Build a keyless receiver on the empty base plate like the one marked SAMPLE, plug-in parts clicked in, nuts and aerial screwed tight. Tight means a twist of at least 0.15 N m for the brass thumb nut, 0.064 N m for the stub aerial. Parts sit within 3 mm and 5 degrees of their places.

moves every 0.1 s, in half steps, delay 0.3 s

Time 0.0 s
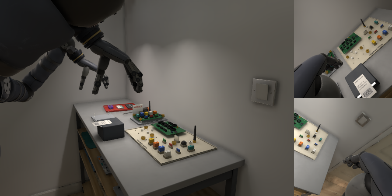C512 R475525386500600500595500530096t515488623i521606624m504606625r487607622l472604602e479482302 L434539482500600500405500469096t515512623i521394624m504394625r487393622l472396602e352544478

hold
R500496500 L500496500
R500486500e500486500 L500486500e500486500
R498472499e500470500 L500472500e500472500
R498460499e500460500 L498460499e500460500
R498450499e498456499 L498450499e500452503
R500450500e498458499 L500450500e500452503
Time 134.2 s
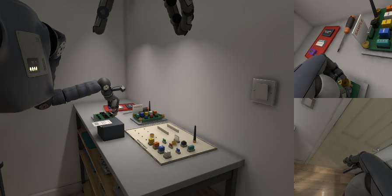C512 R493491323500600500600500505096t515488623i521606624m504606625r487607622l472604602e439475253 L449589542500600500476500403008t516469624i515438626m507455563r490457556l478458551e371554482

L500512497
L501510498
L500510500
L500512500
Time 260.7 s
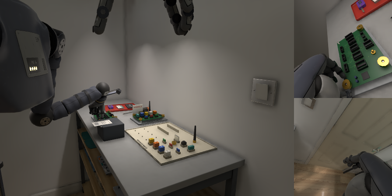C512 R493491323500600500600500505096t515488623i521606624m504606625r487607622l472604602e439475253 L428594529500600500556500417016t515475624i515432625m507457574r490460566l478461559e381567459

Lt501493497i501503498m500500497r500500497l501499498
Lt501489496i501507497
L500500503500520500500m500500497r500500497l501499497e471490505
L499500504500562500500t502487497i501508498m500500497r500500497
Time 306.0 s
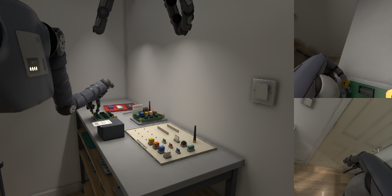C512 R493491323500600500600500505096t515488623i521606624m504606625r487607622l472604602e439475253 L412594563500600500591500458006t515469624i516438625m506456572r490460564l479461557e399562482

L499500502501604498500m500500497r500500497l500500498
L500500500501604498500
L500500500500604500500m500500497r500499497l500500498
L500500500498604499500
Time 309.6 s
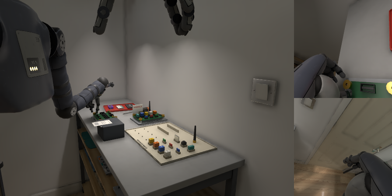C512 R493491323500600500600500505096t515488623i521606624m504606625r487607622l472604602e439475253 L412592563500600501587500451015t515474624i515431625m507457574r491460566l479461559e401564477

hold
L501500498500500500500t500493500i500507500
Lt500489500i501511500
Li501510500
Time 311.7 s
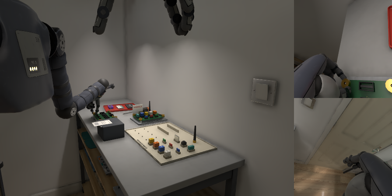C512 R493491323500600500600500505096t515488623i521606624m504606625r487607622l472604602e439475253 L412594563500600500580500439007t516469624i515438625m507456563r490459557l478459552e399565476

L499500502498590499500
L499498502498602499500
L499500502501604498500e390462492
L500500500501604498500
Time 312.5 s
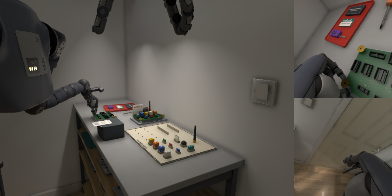C512 R493491323500600500600500505096t515488623i521606624m504606625r487607622l472604602e439475253 L412594563499600499465499406007t516469624i515438625m507455562r490458556l478459551e362553473

L500498500500596497500e501458558
L500500500500598500500
L500500500500602500500
L500498500498604499500
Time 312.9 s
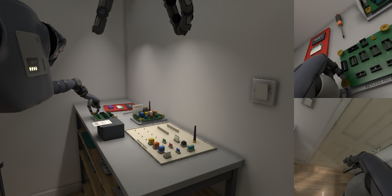C512 R493491323500600500600500505096t515488623i521606624m504606625r487607622l472604602e439475253 L412594563499600500411499455007t516468624i515438625m507455562r490458556l478459551e355541484

L500498500500604497500t500491497i502509497r500499500
L500498500501574498500t500496499i501504499
L500496500500530500500t500501500i500499500r500501500
Lt500501500i500498500r500501500
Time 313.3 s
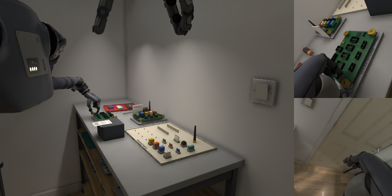C512 R493491323500600500600500505096t515488623i521606624m504606625r487607622l472604602e439475253 L412594563500600500405500531007t516468624i515438625m507455562r490458556l478459551e366533501

Lt499503500i499497500
Li500498500
Lm500500501
Lt500502500i500499500m500501505r500502503l501502502
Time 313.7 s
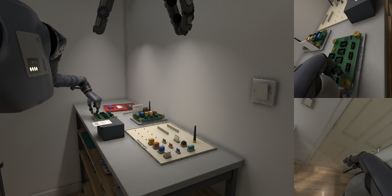C512 R493491323500600500600500505096t515488623i521606624m504606625r487607622l472604602e439475253 L412594563500600500410500543010t516470624i516436625m507455562r490458556l478459551e369531504

Li500498500m500502507r500501506l501502505
L500494500500490500500t500502500m500502508
L498486499500474500500m499500505r500500503
L498488499502444501500t499501500m499499504r500500502l500500502
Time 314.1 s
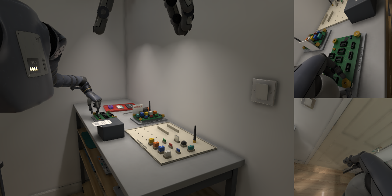C512 R493491323500600500600500505096t515488623i521606624m504606625r487607622l472604602e439475253 L412594563500600500410500543013t516473624i515434625m507456565r490460558l479460552e369531504

L498494499502412501500m500500502r500500502
L497498500500396500500m500500502r500500502l500500502
L500498500500394497500r500500502e460542420
L501498498501396498500m500499501r500500502l500500502e484552422
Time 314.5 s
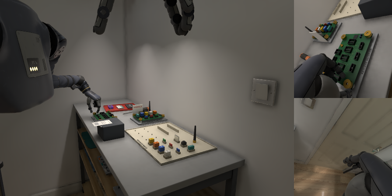C512 R493491323500600500600500505096t515488623i521606624m504606625r487607622l472604602e439475253 L412592563499600500400499503015t515474624i515432625m506457573r490460563l479461557e360535495

L502500501500398500500r500500502
L502502501500398500500e521554446
L502502501500398500500
L502500501500396500500
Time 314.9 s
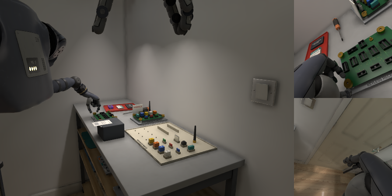C512 R493491323500600500600500505096t515488623i521606624m504606625r487607622l472604602e439475253 L411591563500600499428499431015t515474624i515432625m506457574r490460566l478461559e355545479

L500500500499392502500
L500502500499390502500
L500502500499388502500
L500502500499388502500
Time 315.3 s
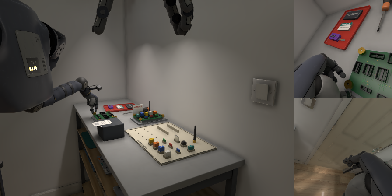C512 R493491323500600500600500505096t515488623i521606624m504606625r487607622l472604602e439475253 L411591564501600500498500400015t515474624i515432625m506456574r490460566l478461559e369558472

L503502500498390503500
L501506498498402503500
L501512498498430503500
L501516498499458502500
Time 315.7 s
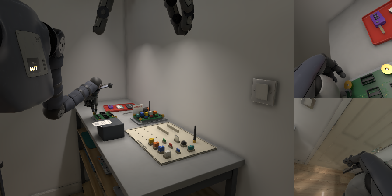C512 R493491323500600500600500505096t515488623i521606624m504606625r487607622l472604602e439475253 L411591564501600501573500432015t515474624i515432625m506456574r490460566l478461559e394564476

L500510500499482502500
hold
hold
Lt500495501i500505501
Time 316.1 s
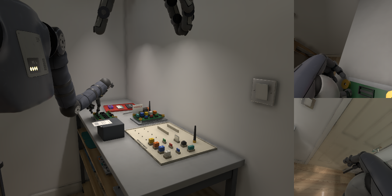C512 R493491323500600500600500505096t515488623i521606624m504606625r487607622l472604602e439475253 L411594564500600501593500463015t515474624i515432625m506456574r490460566l478461559e405563480

Lt500489501i500510501
Lt500490500i500510500
L498500499t500497498i500502498r500500499
Lt501493497i501505497m500500497r500500497l501500498
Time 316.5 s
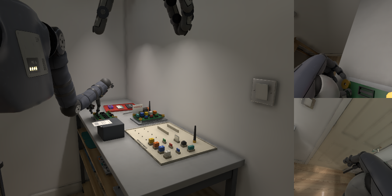C512 R493491323500600500600500505096t515488623i521606624m504606625r487607622l472604602e439475253 L411594564500600500593500463012t515472625i515434626m506456574r490460566l478461559e405563480

Lt501488496i502510496
L499500502500516500500t501488496i502509497m500500497r500500497l501499497
L499500502500556500500t501487496i502510497m500500497r500500497e441510475
L499498502500590500500i501510497m500500497l501500498
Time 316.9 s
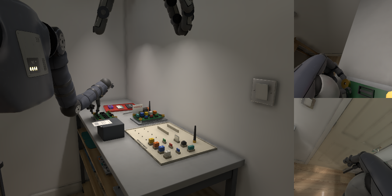C512 R493491323500600500600500505096t515488623i521606624m504606625r487607622l472604602e439475253 L411594563500600500593500462007t515470624i516439625m507456572r490460564l479461558e405563480

L497498500500604497500m500500497r500500497l500500498
L499500502500606497500m500500497l500500498e386488469
L500498500501606498500
L500498500501606498500m500500497r500499497l500499498
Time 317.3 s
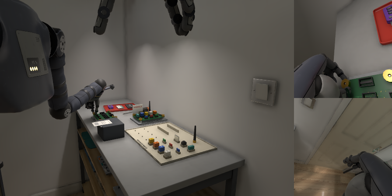C512 R493491323500600500600500505096t515488623i521606624m504606625r487607622l472604602e439475253 L412594563499600500565500424007t515469624i516439625m507456569r490460561l479460555e394564475

L500498500501606498500
L500498500501604498500m500500497l500499498
L499498502501600498500
L499498502500598497500t499488497m500499498r500499499l500499499e449430547
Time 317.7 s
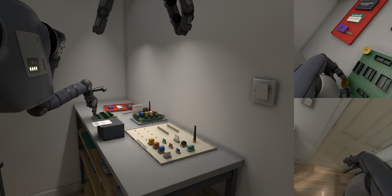C512 R493491323500600500600500505096t515488623i521606624m504606625r487607622l472604602e439475253 L412594563499600499481499402007t516469624i515438625m507456565r490459558l478459553e365556472

L498498499500596497500
L500498500501596498500
L499498502500600500500r499499499e528470566
L500498500498604499500
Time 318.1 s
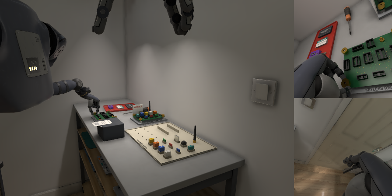C512 R493491323500600500600500505096t515488623i521606624m504606625r487607622l472604602e439475253 L412594563499600500420499440007t516468624i515438625m507455563r490458557l478458551e354542482

L500500500500606497500t499490497i502513496r500499499
L500498500500600497500
L500496500498564499500
L500498500500524500500
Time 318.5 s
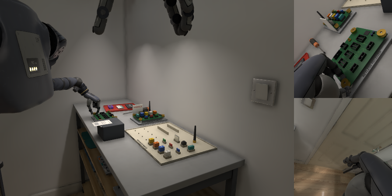C512 R493491323500600500600500505096t515488623i521606624m504606625r487607622l472604602e439475253 L412594563500600500401500514007t515468624i515438625m507455562r490458556l478458551e362535497

L500498500
hold
Lt500491497i502510497
L500498500499500502500t500497499i501504499
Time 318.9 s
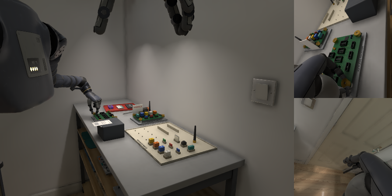C512 R493491323500600500600500505096t515488623i521606624m504606625r487607622l472604602e439475253 L412594563500600500409500541007t515468624i515438625m507455562r490457556l478458551e368531504

L500496500499498502500t500501500i500499500
L500490500500486500500t500502500i499498500
L500482500500468500500t500503500i500497500
L497486498500438500500t500503500i500496500
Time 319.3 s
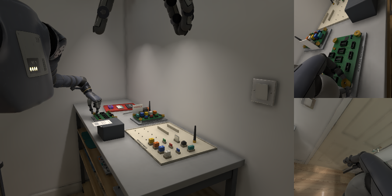C512 R493491323500600500600500505096t515488623i521606624m504606625r487607622l472604602e439475253 L412594563500600500409500541008t515469624i516437625m507455562r490457556l478458551e369531504

L498496499500412500500t500504500i500497500m500500502r500501502l500501501
L498500499500398500500m500501506r500502506l501502505
L500498500500394500500i500499500r500501504l500501503e462540421
L500500500500398500500m499500506r500502504l501501505e484548428
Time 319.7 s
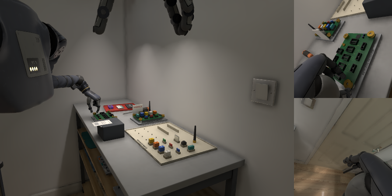C512 R493491323500600500600500505096t515488623i521606624m504606625r487607622l472604602e439475253 L411592563499600500400499498014t515473624i515433625m507455563r490458556l478458551e359536494

L503500500503402500500m499499504r500501505l500501504
L503500500502400501500m500499503e524554448
L500500500500396500500m500500502
L500502500500394500500m500500502r500500502l501500501
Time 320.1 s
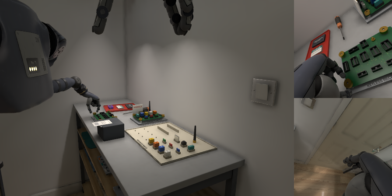C512 R493491323500600500600500505096t515488623i521606624m504606625r487607622l472604602e439475253 L411591563500600500430500428016t515475624i515432625m506456570r490460562l479460557e355545479

L502502501499394502500
L502502501499394502500m500500502
L500502500499394502500
L500502500499394502500m500501501
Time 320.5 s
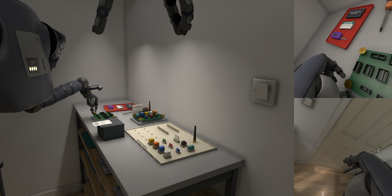C512 R493491323500600500600500505096t515488623i521606624m504606625r487607622l472604602e439475253 L411591563500600500502500400016t515475624i515432625m506455572r490460566l479461559e370558472

L500502500499394502500m500501501
L501508498498414503500
L501516498498444503500e555492527
L501516498499470502500e525494517
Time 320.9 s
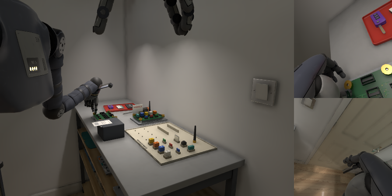C512 R493491323500600500600500505096t515488623i521606624m504606625r487607622l472604602e439475253 L411591564501600501573500432016t515475624i515432625m506456574r490460566l479461559e394564476

hold
L498502499497498500500
Lt500499500
Lt500491500i500509500
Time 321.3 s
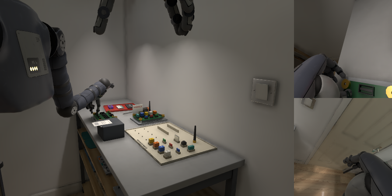C512 R493491323500600500600500505096t515488623i521606624m504606625r487607622l472604602e439475253 L411594563500600501589500455015t515475624i515432625m506457574r490460566l479461559e401563479

Lt500489500i500511500
Lt500499500i500503500
Lt501496498i501502498m500500499r500499499l500500499
Lt501491497i501507497m500500497r500500497l500500497
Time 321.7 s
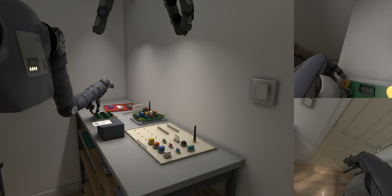C512 R493491323500600500600500505096t515488623i521606624m504606625r487607622l472604602e439475253 L412594563500600500589500455008t515470625i515438626m506457574r490460566l479461559e401563480

L500500500500502500500t501488496i501509496
L499498502500532500500t501489497m500500497r500500497
L499498502500574500500t501488497i502510498m500500497r500500497l501499498
L499498502501598498500m500500497l501499498e398502463
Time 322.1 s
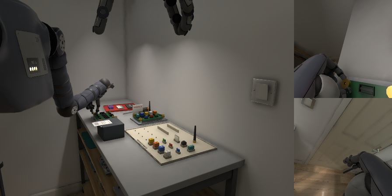C512 R493491323500600500600500505096t515488623i521606624m504606625r487607622l472604602e439475253 L411594563500600500589500455007t515470624i516438625m506456573r490460564l479461557e401563480

L497498500501604498500m500500497r500500497l500499498
L499500502500606500500i501510497m500500497r500500497l500500498
L500500500500606500500
L500500500500606497500m500500497r499499498l500500498
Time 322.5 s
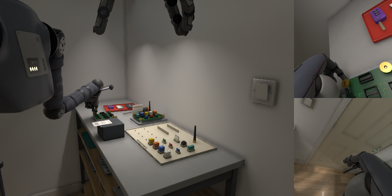C512 R493491322500600500600500505096t515488623i521606624m504606625r487607622l472604602e439475253 L411594563500600500543500410007t516469624i516439625m506456568r491460561l479460555e382563473

L500500500500604497500
L498498499500602497500m500500497r500499498l500499498
L498500499500598497500
L500500500500596497500
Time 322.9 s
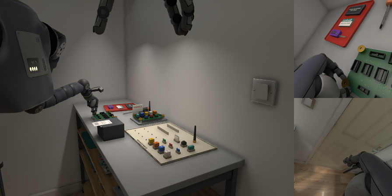C512 R493491323500600500600500505096t515488623i521606624m504606625r487607622l472604602e439475253 L412594563499600500465499406007t516469624i515438625m507456565r490459558l479460552e361552474

L500498500498596499500t499490497i502511496m500499499r499498499e502456557
L500500500500598500500
L500500500500600500500
L500498500498604499500
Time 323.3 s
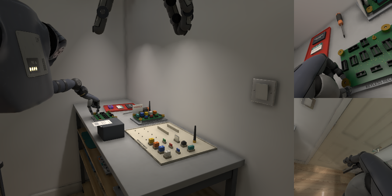C512 R493491323500600500600500505096t515488623i521606624m504606625r487607622l472604602e439475253 L411594563499600499411499454007t517468624i515437625m507456563r490459556l478459551e354539485

L501500498498606499500
L499498502501588498500t496490497
L500496503501548498500
hold
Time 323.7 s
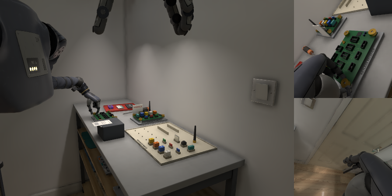C512 R493491323500600500600500505096t515488623i521606624m504606625r487607622l472604602e439475253 L411594563499600499404500529007t518468624i515438625m507455563r490457556l478459551e365532501

hold
hold
hold
Lt497492497i502510497
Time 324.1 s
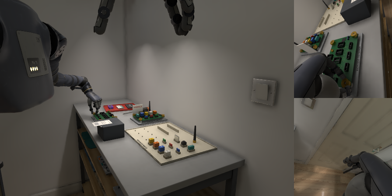C512 R493491323500600500600500505096t515488623i521606624m504606625r487607622l472604602e439475253 L412594563500600500413500549006t517468624i515437625m507455563r490457556l478459551e370530506

L500496500t499497499i501504499
L500488500t500501500i500499500
L500478500t500502500i500498500
L500470500t500503500i500497500
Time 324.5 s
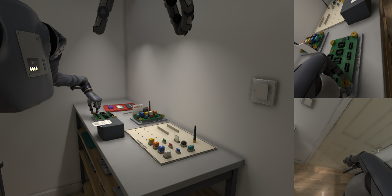C512 R493491323500600500600500505096t515488623i521606624m504606625r487607622l472604602e439475253 L412594563500600500413500549007t517468624i515437625m507455563r490457556l478459551e370530506

L498470499t500506500i500496500m500501503r500501502l500501502
L500482500t499505500i500496500m500501506r500501504l500501503
Lm500500507r501503505l501503504
L500500500t499502500m500500506r500501506l501501505
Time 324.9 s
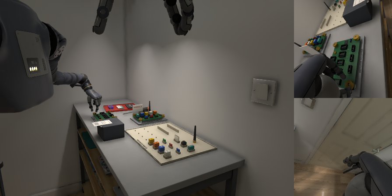C512 R493491323500600500600500505096t515488623i521606624m504606625r487607622l472604602e439475253 L412588563500600500413500549012t517472624i515434625m507456563r490458556l478459551e368528506

Lm500500506
Li499499501m500500501r500500501l500500501
Lt499504501i499494501
Lt499515502i499483502m499500500r500501500
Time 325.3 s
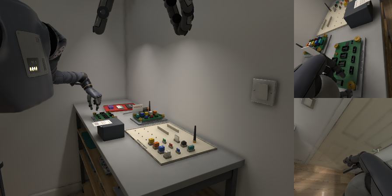C512 R493491323500600500600500505096t515488623i521606624m504606625r487607622l472604602e439475253 L412587563500600500413500549016t516475624i515431625m507456571r490460562l479461556e368528506

Lt499527501i500472500m499500502r500500501l500500501
Lt500531498i501471497r500500502
Lt500523497m500500502r500500502l501500502
Lr500500502
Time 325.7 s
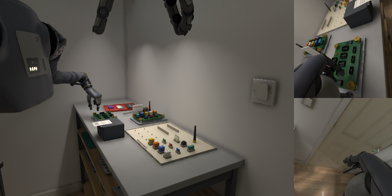C512 R493491323500600500600500505096t515488623i521606624m504606625r487607622l472604602e439475253 L412587563500600500413500549040t515490626i514413627m506456572r490460563l478461557e368528506

Ll500500502
hold
hold
L500498500500476500500t500493502i499514502
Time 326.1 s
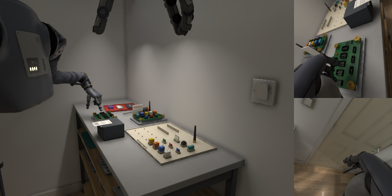C512 R493491323500600500600500505096t515488623i521606624m504606625r487607622l472604602e439475253 L412587563500600500413500549072t515513623i515395624m506456574r490460566l478461560e368528506

L500496500502450501500t500488502i499518497
L497496498500440500500t500488501i500516495
L497496498500440500500t500489499i501513485
L498498499500440500500t500491494i501511486e461516455
L500500500500440500500t500489488i501510490
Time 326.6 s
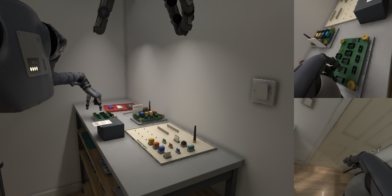C512 R493491323500600500600500505096t515488623i521606624m504606625r487607622l472604602e439475253 L412587563499600500404499526055t515504625i515411623m506456574r490460566l478461560e364530502

L500502500500440500500t501489484i501508497
L500500500501440498500t501490487i501503499
L498500499501440498500t501490493i500503500
L500500497500440500500t499500500i500503499l501500499
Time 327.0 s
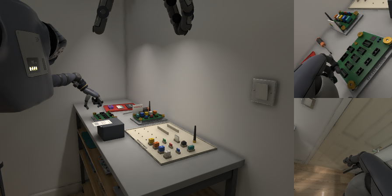C512 R493491323500600500600500505096t515488623i521606624m504606625r487607622l472604602e439475253 L411587563499600500403499475031t516487614i516426608m506456574r490460566l478461560e354535489

L501502498500440500500t500498500i501506499m500500498r500499498l501499498
L500502500500440500500t501497499i500501500m501500500r500499500l501500500
L500502500500440500500t501499498m500500501r500500501l500500501
L500502500500440500500t500496498i500501499m500501500r499500500l500500501
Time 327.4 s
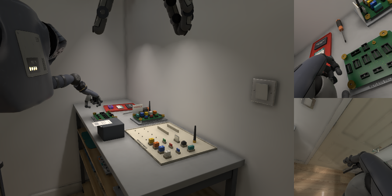C512 R493491323500600500600500505096t515488623i521606624m504606625r487607622l472604602e439475253 L411587563499600500424500435023t516482608i517431607m506456574r490460565l479461559e350538481

L500502500500440500500t500498500i500499500m500500501r500500501
L500502500500440500500
L500502500500440500500
L500502500500440500500
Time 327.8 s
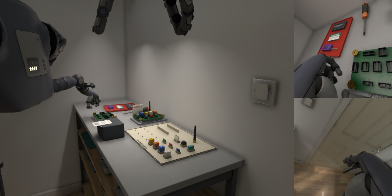C512 R493491323500600500600500505096t515488623i521606624m504606625r487607622l472604602e439475253 L411587563500600500461500408018t516477606i517432607m506457574r490460566l479461560e354545476

L499504502500440503500
L497504500500440503500
L498506499500440500500
L500508500500442500500
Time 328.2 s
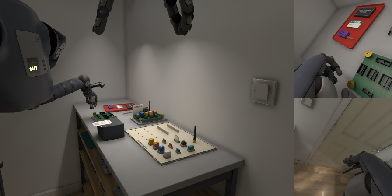C512 R493491323500600500600500505096t515488623i521606624m504606625r487607622l472604602e439475253 L411588563500600500506500400019t517477607i517430607m506456575r490460566l479461560e364554475

L500510500499446502500
L500512500499452502500
L500508500500470500500
hold
